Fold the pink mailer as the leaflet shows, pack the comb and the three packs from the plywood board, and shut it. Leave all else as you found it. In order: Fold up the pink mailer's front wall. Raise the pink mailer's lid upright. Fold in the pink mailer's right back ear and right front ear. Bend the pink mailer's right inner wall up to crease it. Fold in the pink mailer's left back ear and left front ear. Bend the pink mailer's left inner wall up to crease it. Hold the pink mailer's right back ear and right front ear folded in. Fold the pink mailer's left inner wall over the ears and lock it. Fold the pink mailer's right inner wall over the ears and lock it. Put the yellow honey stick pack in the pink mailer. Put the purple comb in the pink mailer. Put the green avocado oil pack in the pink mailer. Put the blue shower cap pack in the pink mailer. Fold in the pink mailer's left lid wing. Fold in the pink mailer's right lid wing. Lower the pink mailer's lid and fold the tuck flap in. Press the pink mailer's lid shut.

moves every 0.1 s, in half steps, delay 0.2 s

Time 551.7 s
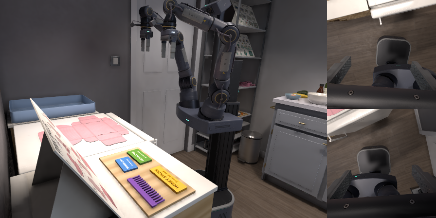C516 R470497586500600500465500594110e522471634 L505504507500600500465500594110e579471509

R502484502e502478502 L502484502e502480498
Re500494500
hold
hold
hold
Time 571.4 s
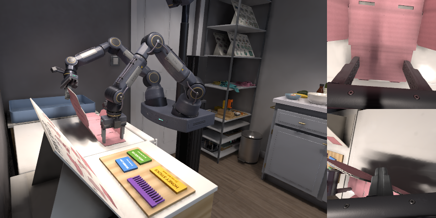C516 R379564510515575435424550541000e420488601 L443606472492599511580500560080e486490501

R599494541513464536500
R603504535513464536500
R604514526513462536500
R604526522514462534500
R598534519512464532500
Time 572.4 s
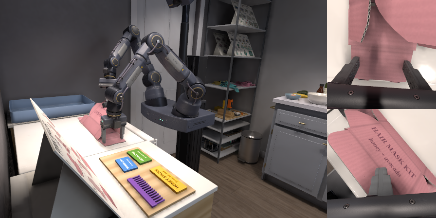C516 R426574527501589455400498494000e444470609 L443606472492599511580500560080e486490501

R512510504
hold
hold
hold
R480480490500502498500
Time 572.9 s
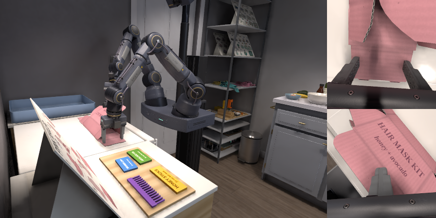C516 R429577529501589455400498494000e444470609 L443606472492599511580500560080e486490501

R458460483
R448452479498502498500
R448454479498506496500
R440462479494516486500
R432472479490526478500
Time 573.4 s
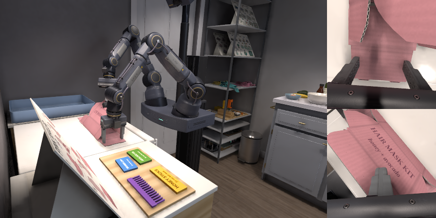C516 R419568524502589455400500497000e443471610 L443606472492599511580500560080e486490501

R426476481490530474500
R426478479490532472500
R424486475490532470500
R424498471490530470500
R422502469492530470500
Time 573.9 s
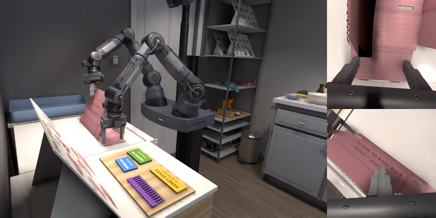C516 R399563519510583445406525522000e433477607 L443606472492599511580500560080e486490501

R422502467492528472500
R433504465492526474500
R443508465492526476500 L502504504
R449510465492524478500 L502464510
R448508471492522478500 L502418522500500500500
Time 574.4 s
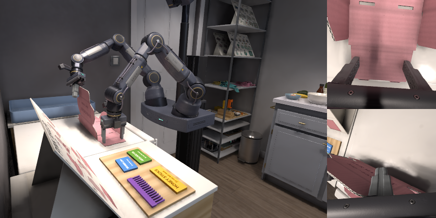C516 R380564510515575436424550541000e420488600 L443606472492599511580500560080e486490502

R440498501494516486500 L499400544494500504500e543442559
R440490531496504500500 L493416570490500506500
R469496546498480514500 L483450592486498506500
R501508548500458524500 L478476604482498508500
R517516546502448530500 L478494610480498508500e512494610
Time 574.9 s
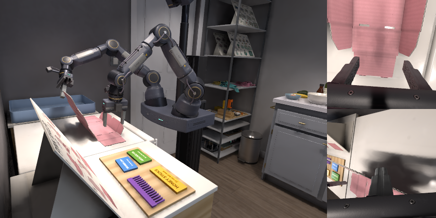C516 R366564512517571432430557542000e413496599 L441587486488599505580507560080e497477517

R521516546502446530500 L480496610480500508500e510504618
R521514548502446530500 L478496610480500508500
R519514548502448530500 L479496602482498510500
R519516546502448530500 L491498560488498506500
R519516546502448530500 L498500520496500502500
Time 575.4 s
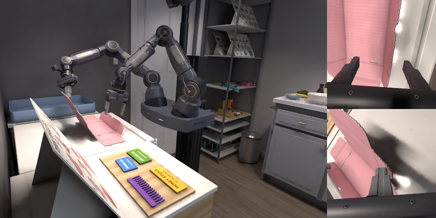C516 R370569525527579444406533501000e413497603 L434586515480597486577524559080e501478548

R519514544502446530500
R517514546502446530500
R515516550502448528500
R515514548502448528500
R517514548502448530500
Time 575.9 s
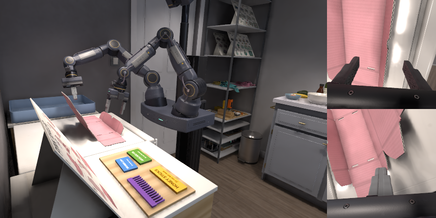C516 R374573537528587460411508455000e415495608 L434586518479597484577526558080e501479551

R515514544502452528500
R508508526502470518500
R504502510502488506500
R504498500
hold
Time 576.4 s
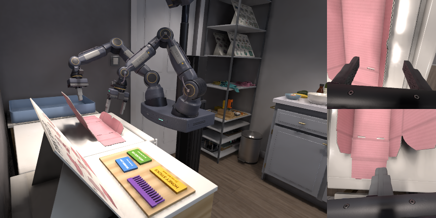C516 R376576546522593470431493428000e417491611 L434586518479597484577526558080e501479551

hold
hold
R504498500 L504498500
R506496500 L506496500
hold
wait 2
